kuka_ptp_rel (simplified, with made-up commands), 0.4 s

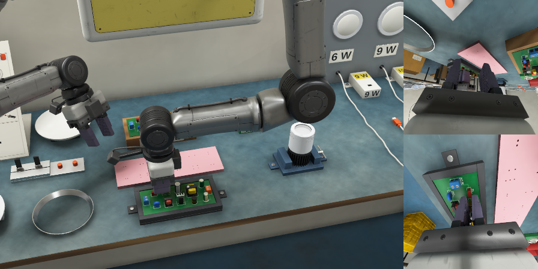R joints -9 13 -84 99 -8 -86 -5, 9 35 866, 0 0 -100, 100 0 0, 9. L joints -11 38 -43 116 46 -82 86, 158 160 920, -35 -29 -89, 64 -77 0, 40. Torso joints 603. Base. Camera -817 129 1703, 75 -17 -64, -23 -97 0

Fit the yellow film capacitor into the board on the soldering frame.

R: PTP_REL {A1 0.10, A2 -0.12, A3 0.11, A4 -1.03, A5 0.11, A6 0.90, A7 0.01}
R: GRIP(0.0)
